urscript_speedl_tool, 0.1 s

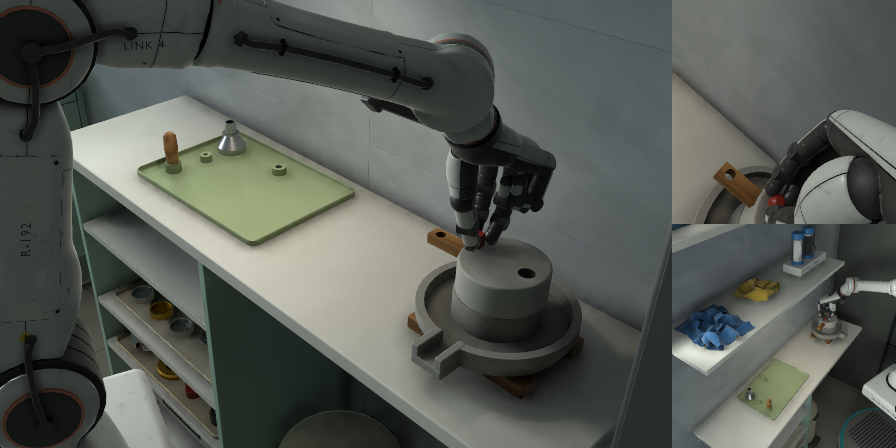R 189 566 876, 1 100 -1, 64 0 77, 7, tips 22 50 176, 34 78 178, 9 79 177, -14 61 79, -31 59 72. Camera 728, 0 53 85, 100 0 0

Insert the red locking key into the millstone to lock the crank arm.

speedl(in_tool([-0.009, -0.001, 0.022, 0.00, 0.00, 0.00]), a=5)
rq_move(255)
set_thumb([0.000, 0.000, 0.000])
set_index([0.000, 0.000, 0.000])
set_middle([0.000, 0.000, 0.000])
set_ring([0.000, 0.000, 0.000])
set_little([0.000, 0.000, 0.000])
